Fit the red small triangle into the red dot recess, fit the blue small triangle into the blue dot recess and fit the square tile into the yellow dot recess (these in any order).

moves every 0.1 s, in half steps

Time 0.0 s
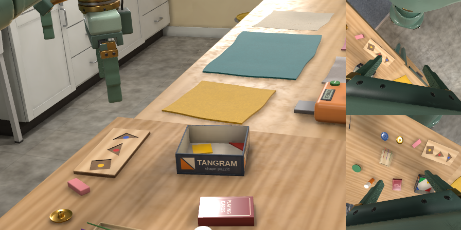C524 R468582468501600500476500597110e424541412 L426578550500600500476500597110e409520621

R498498500500500500493
R505504508500494500500 L498498504
R514514519500484500486e523510512 L497498508500500498500
R525528534500472500500e538514520 L495500515502500496500
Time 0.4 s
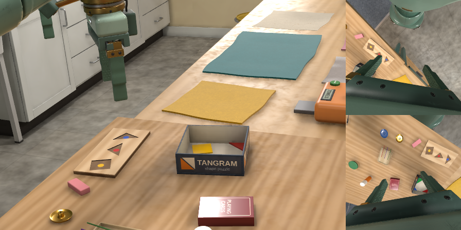C524 R470584471500600500468500595089e426541413 L426578552501600500476500597110e409520622

R535538549500462500482 L496500520501500494500
R544546560500452500500 L496498524501500494500
R549552568500444500482 L495500529501500492500
R553554569502442498500 L495500535503500492500
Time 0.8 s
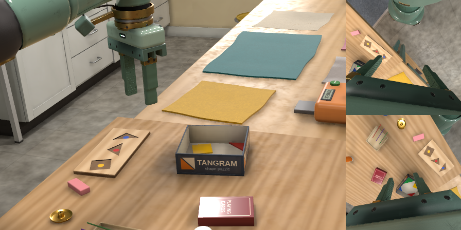C524 R480594484499600499436500577053e438543423 L425578557507600501476500597110e405520626

R553556571502440498482 L494498539503500490500
R553556571502440498500 L492498543503500488500
R553556571502440498483 L491500547503500488500
R553554571502442498500 L491500549503500488500
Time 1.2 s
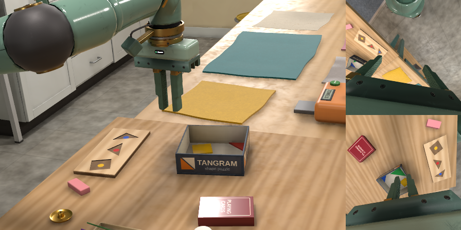C524 R492606499499600500409500542018e451551437 L424578567515599503477500597110e399520634

R553554571502442498490 L493498547505500487500
R549550566500446498500 L493498547505500487500
R542544556500452498494 L492500545503500490500
R532534543502462498500 L492500543503500490500
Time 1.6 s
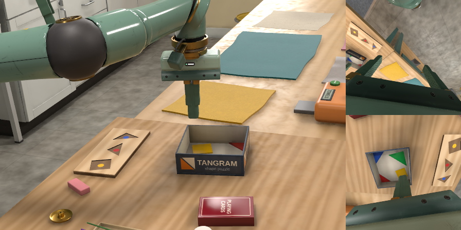C524 R502617513499600500400499505000e459560453 L423578577524597505477500597110e391523643

R523522528502476498500 L492498539503500490500
R514510515500486498500 L491498533503500492500
R505502508 L493500529503498494500
L496500524503498494500
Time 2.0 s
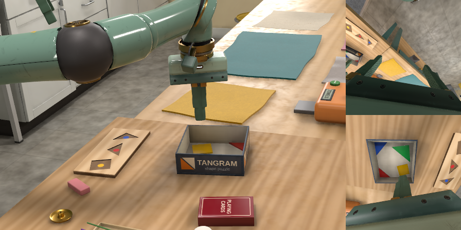C524 R504619516500600500400500496000e461563458 L422578584530595507476500597110e384526649

L496498520501500494500
R500498498 L498498516502500496500
L497498510502500498500
L496500504
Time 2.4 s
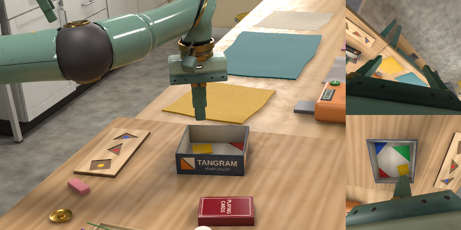C524 R504619516500600500400500496000e461563458 L421578587533594508476500597110e381527652

L498500502
hold
hold
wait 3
R498498498 L498498498
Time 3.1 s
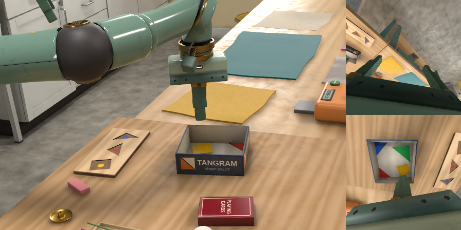C524 R504619516500600500400500496000e461563458 L421578588533594508476500597110e381528652

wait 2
L498498500
hold
R498502502
R496516504
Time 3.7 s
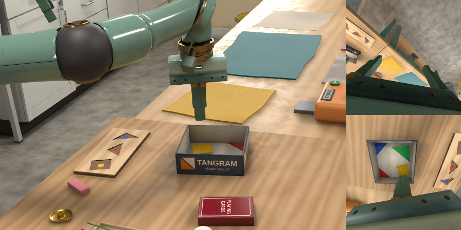C524 R504619516500600500400500496000e461563458 L421578588533594508476500597110e381527652

R497532506502498500500
R496546504
R498554500
R498552500
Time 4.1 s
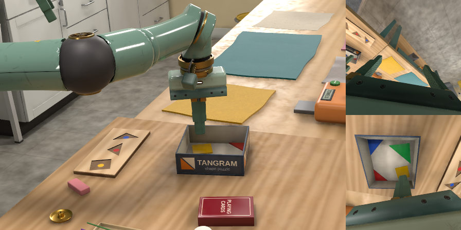C524 R504629517500600500400500495000e461569458 L421578588533594508476500597110e381527652

R498544500
R498532500
R500520500
hold
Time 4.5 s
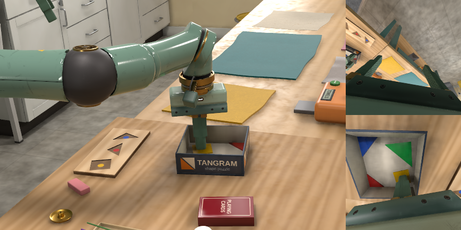C524 R504636517500600501400500495000e461573459 L421578588533594508476500597110e381527652

hold
hold
R502504498
R506508497
R510510497
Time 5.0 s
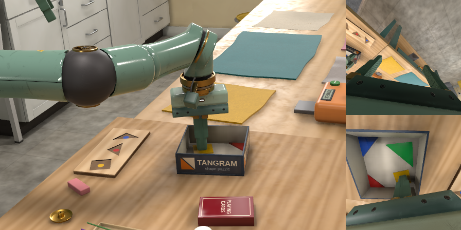C524 R504636517500600501400500495000e461573459 L421578588533594508476500597110e381527652

R512512497
R516512494
R520514494
R516514494
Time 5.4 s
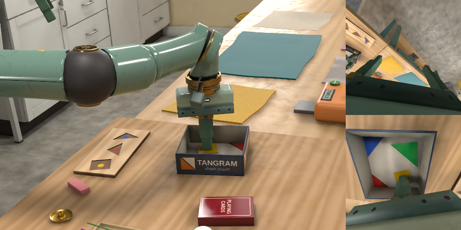C524 R507636516500600501400500495000e461574460 L420578588533594508476500597110e381527652

R512514495
hold
hold
hold
R502500498
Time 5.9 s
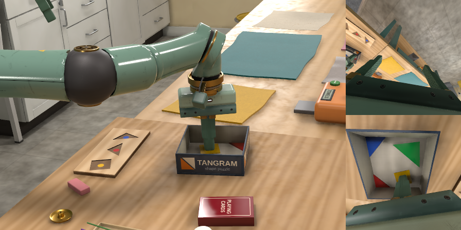C524 R508636516500600501400500495000e462574461 L421578588533594508476500597110e381527652

R502490496498500500513
R502484498492500499500
R500484498484500498519 L496498500500500498500
R500490498478498498500
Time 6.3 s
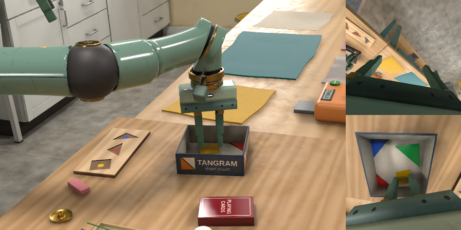C524 R508634515500600494400500495031e462572463 L421578587533594508476500597110e381527652

R500496496476498498513 L500500500
R500498496478500498500
R500498496480500498503
R500502498486498499500
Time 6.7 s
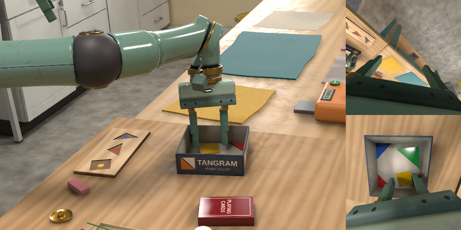C524 R509634514501598478400500494047e463570471 L421578587534594508476500597110e381527652

R500506498492500499500
hold
hold
hold
hold
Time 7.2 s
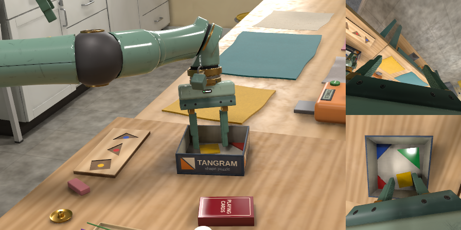C524 R509635514502597474400500494047e463571473 L421578588534594508476500597110e381527652

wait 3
R496502500
R494506501500500502500
R496508500
R498506500
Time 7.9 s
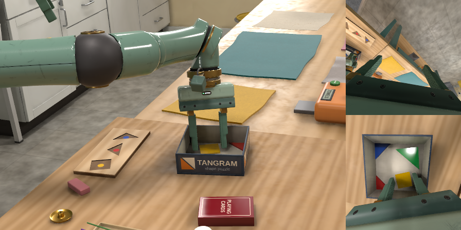C524 R508636514501597474400500494047e463571473 L421578588534594508476500597110e381527652

hold
hold
R500500500500500500489
hold
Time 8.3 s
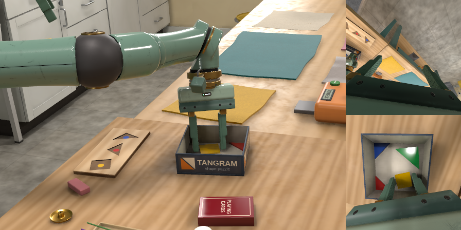C524 R508636514501597474400499494039e463572473 L421578588534594508476500597110e381527652

hold
hold
R500498498500500500497
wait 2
R498500500500500498497
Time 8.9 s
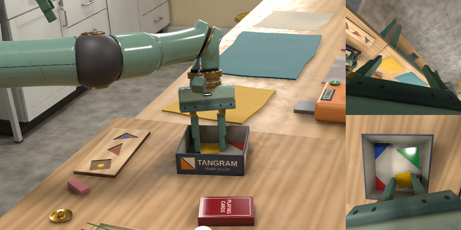C524 R508636514501597474400500494039e463572473 L421578588533594508476500597110e381527652

R498500500500500498497
R498498500500500500500
hold
R500498500500500500497
R500490500500500500497
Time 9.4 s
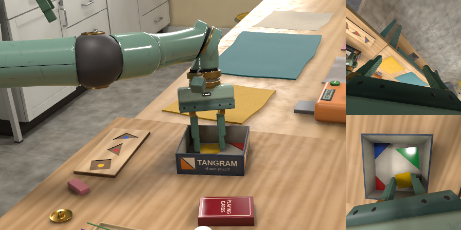C524 R508636514501597474400500494039e463571473 L421578588533594508476500597110e381527652

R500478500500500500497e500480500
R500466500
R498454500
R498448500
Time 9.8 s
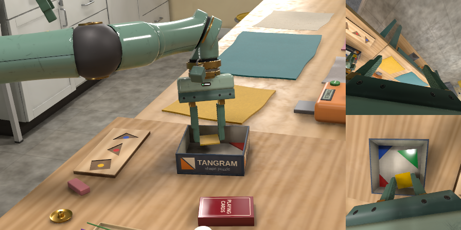C524 R508630514501597474400500494039e463567473 L421578588533594508476500597110e381527652

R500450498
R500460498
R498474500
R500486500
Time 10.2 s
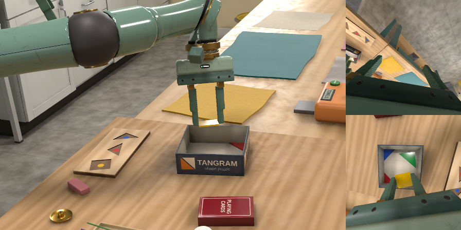C524 R508621514501597474400500494039e462562472 L421578588533594508476500597110e381527652

hold
hold
R498500500
hold
hold
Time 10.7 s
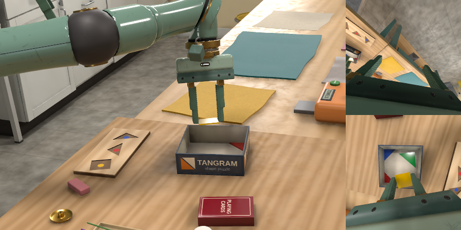C524 R508621514501597474400500494039e462562472 L421578588533594508476500597110e381527652

R484500498
R467500493502500500500
R447498489506500501500
R433500489506502501500
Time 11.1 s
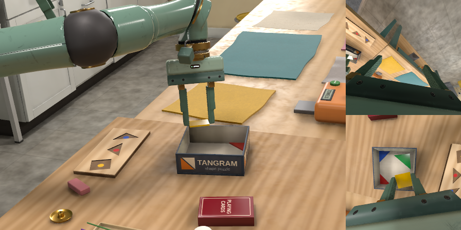C524 R502621513502597476400500494039e462560466 L421578588533594508476500597110e381527652

R418502486506502501500
R406502485508502503500
R404500483508502503500
R402502481508500503500
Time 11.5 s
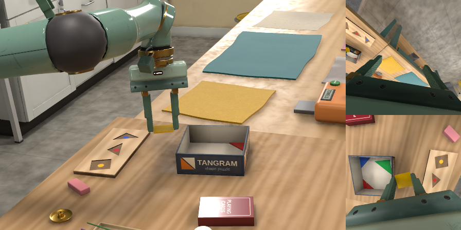C524 R483622510502598481400501495039e459558452 L421578588533594508476500597110e381528652

R406508483508500503500
R414514484506502503500
R424522487504502504500
R435530488504500502500
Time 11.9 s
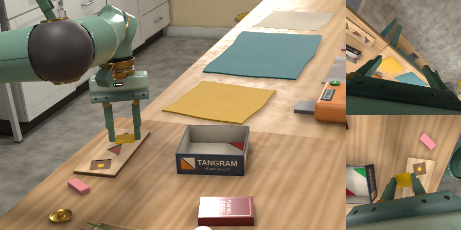C524 R464625506501599486400500496039e456558443 L421578588533594508476500597110e381528652

R443536490504500502500
R451534493504502502500
R461528494504502502500
R476518496
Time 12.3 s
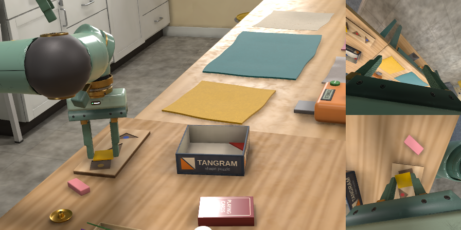C524 R454632505500599489400500497039e455562440 L421578588533594508476500597110e381527652

R486508497
hold
hold
hold
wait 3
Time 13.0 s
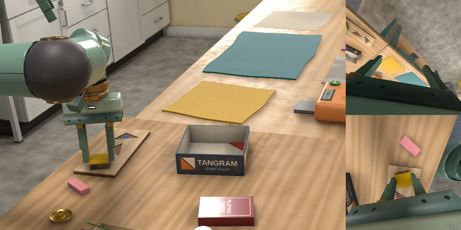C524 R452633504500599490400499497039e455563440 L421578588534594508476500597110e381527652

R502506498
R502510498
R500510498500498500500
R500508498
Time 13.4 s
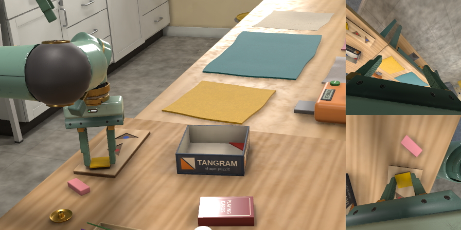C524 R453635504500599490400499496039e455564439 L421578588533594508476500597110e381527652

hold
hold
R498500500
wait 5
R498498500500502500500
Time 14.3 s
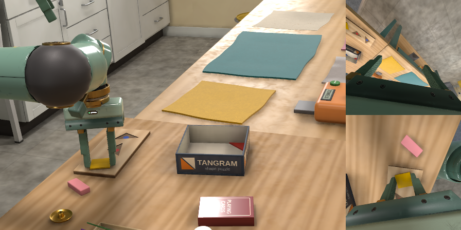C524 R453636504500599490400499496039e455565439 L421578588534594508476500597110e381527652

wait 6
R500500500
hold
R500502500
hold
R498500498500500500506
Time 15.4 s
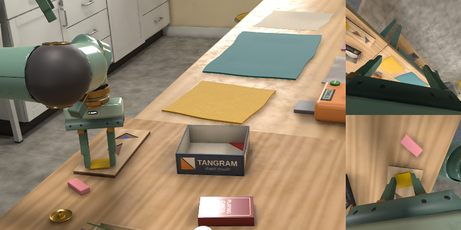C524 R453636504500599490400499496039e455565439 L421578588534594508476500597110e381527652

hold
hold
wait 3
R500500500500500498510
R500500500500500498506
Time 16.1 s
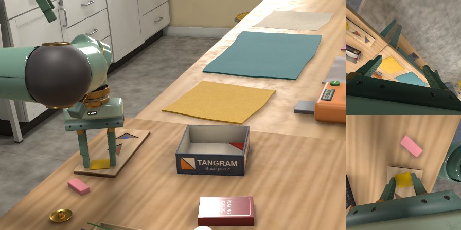C524 R452636504500599490400500497049e455565439 L421578588534594508476500597110e381527652

hold
hold
R500492500500500500507
R500480500
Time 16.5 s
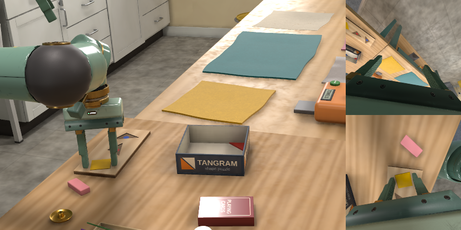C524 R453636504500599490400500497052e455565439 L421578588533594508476500597110e381527652

R498472500500500500510
R498472500
R500480500
R500490500
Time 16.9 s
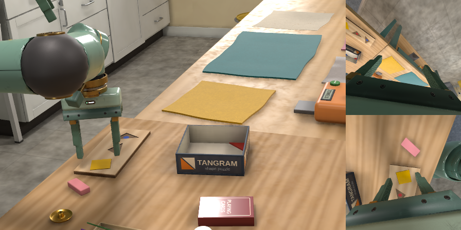C524 R452630504500599490400500496062e454561439 L421578588534594508476500597110e381527652

hold
hold
hold
R514494503502502502500
R535486507
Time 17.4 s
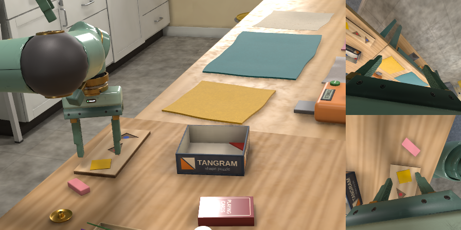C524 R454630504500600490400500497062e454561439 L421578588534594508476500597110e381527652

R557476510502504500500
R576472515504508498492
R590474515504510500500
R598480519504510500479
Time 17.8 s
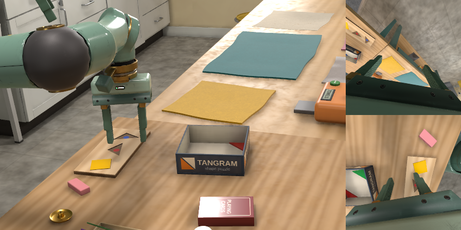C524 R470624507499600492400499502054e455559441 L421578588534594508476500597110e381527652

R602490520504510498500
R604496520504510498486
R606500518504510498500
R606500520506510497487
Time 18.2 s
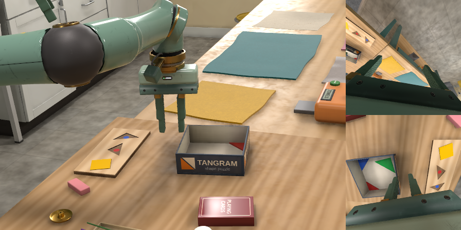C524 R492623511498600495400499510027e459562451 L421578588534594508476500597110e381527652

R604502520506510497500
R602502520504510498493
R594500517504508496500
R580500516504508496495
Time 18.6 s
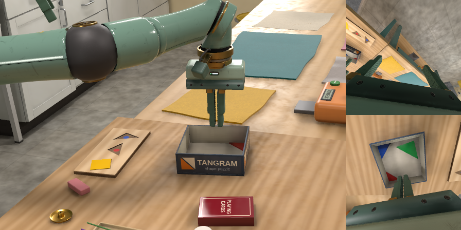C524 R515623516498600499401498517004e462566467 L421578588534594508476500597110e381527652

R557500510502506496500
R537500506
R518500502
hold
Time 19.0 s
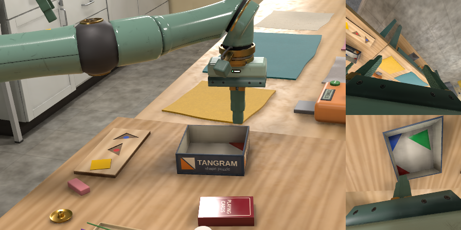C524 R524623517499600500402499519000e462568479 L421578588534594508476500597110e381527652

hold
hold
hold
hold
hold
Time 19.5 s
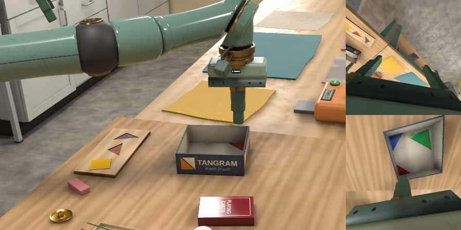C524 R524623517500600500402500519000e462568479 L421578588533594508476500597110e381527652

R500512502
R500526502
R498538500500502500500
R500540498
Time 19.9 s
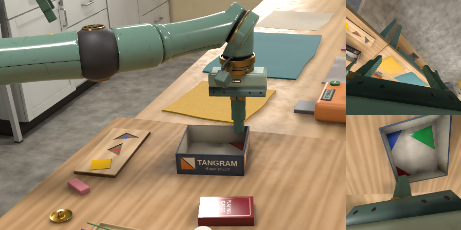C524 R524629518499600500402499520000e462571480 L421578588533594508476500597110e381527652

R500540500
R500532502502500498500
R498524500
R498514498
